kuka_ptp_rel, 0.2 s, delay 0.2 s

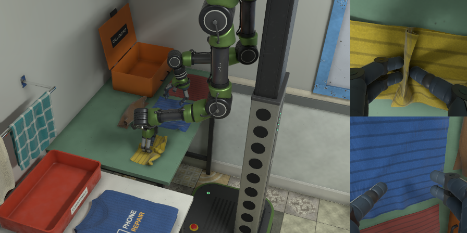R joints -20 -12 101 8 -110 21, 363 -119 87, 31 0 -95, 95 0 31, 60, tips 0 -39 146, 12 38 147, -12 38 146. L joints 9 -10 85 38 -84 73, 366 201 15, 0 2 -100, -1 -100 -2, 8, tips 0 10 139, 12 -15 143, -12 -15 143. Torso joints 799. Base. Camera -278 1647 1401, 27 -75 -60, -94 -34 1

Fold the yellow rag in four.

R: GRIP(60.0)
L: GRIP(34.9)
L: SET_thumb({thumb_x 0.0, thumb_y 11.7, thumb_z 2.6})
L: SET_index({index_x 0.0, index_y -9.1, index_z 2.0})
L: SET_middle({middle_x 0.0, middle_y -9.3, middle_z 2.0})
